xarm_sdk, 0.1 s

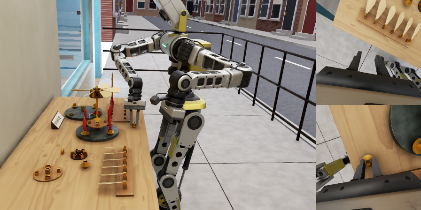R 278 113 28, 3 21 -98, 99 -17 0, 19. L 240 588 172, 21 2 -98, 12 -99 0, 40. Base. Camera 489 1485 610, -22 -92 -33, -97 22 5
right.set_servo_cartesian([278.2, 113.1, 28.0, -179.7, -12.3, 80.0])
right.set_gripper_position(151)
left.set_servo_cartesian([240.0, 588.3, 171.8, 179.9, -12.1, 7.0])
left.set_gripper_position(309)
base.move(0.0, 0.0, 0.0)

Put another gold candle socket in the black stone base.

right.set_servo_cartesian([278.5, 112.6, 28.4, -179.8, -12.3, 80.0])
right.set_gripper_position(37)
left.set_servo_cartesian([239.8, 588.0, 171.6, 179.9, -12.1, 7.0])
base.move(-0.2, 0.0, 0.0)
